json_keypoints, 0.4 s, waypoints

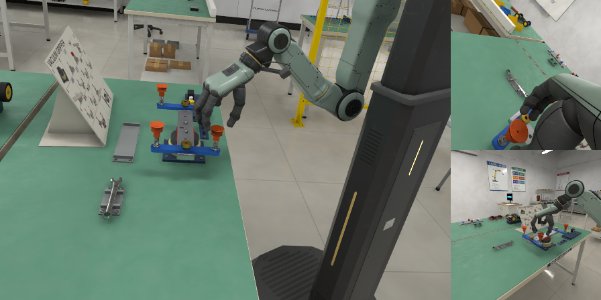R 152 427 980, 6 5 -100, 12 99 6, 54, tips 19 20 148, 30 93 150, 8 93 149, -14 48 79. Base. Camera -626 1004 1432, 69 -54 -48, -56 -82 11
{"arm": {"points": [144.4, 421.4, 1099.6, 147.3, 390.6, 977.9, 156.4, 464.3, 982.2], "thumb": [19.2, 19.6, 148.1], "index": [30.4, 93.1, 150.4], "middle": [8.0, 93.0, 149.4], "ring": [-13.6, 48.3, 79.2]}, "base": [0.0, 0.0, 0.000]}

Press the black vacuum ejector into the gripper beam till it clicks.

{"arm": {"points": [144.4, 421.6, 1111.1, 147.3, 390.7, 989.4, 156.4, 464.2, 993.6], "thumb": [19.2, 19.7, 148.2], "index": [30.4, 93.0, 150.4], "middle": [8.0, 92.9, 149.5], "ring": [-13.6, 48.1, 78.5]}, "base": [-0.1, 0.0, 0.000]}
